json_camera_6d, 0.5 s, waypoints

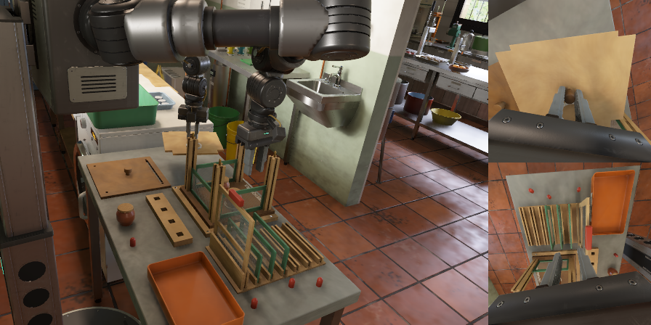R 25 14 997, -13 89 45, -76 20 -61, 30. L -205 -104 1548, -10 88 46, 99 14 -4, 19. Base. Camera 762, 12 -89 -45
{"right": {"position": [0.025, 0.014, 0.997], "rotation": [0.633, 0.419, -0.651, -0.764, 0.202, -0.613], "gripper": 0.030}, "left": {"position": [-0.205, -0.104, 1.548], "rotation": [0.100, -0.451, 0.887, 0.990, 0.138, -0.042], "gripper": 0.019}, "base": [0.000, 0.000, 0.000]}

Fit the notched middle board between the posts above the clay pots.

{"right": {"position": [0.025, 0.015, 0.997], "rotation": [0.633, 0.420, -0.651, -0.764, 0.202, -0.613], "gripper": 0.030}, "left": {"position": [-0.143, -0.190, 1.425], "rotation": [0.602, -0.326, 0.729, 0.795, 0.332, -0.507], "gripper": 0.000}, "base": [0.000, 0.000, 0.000]}
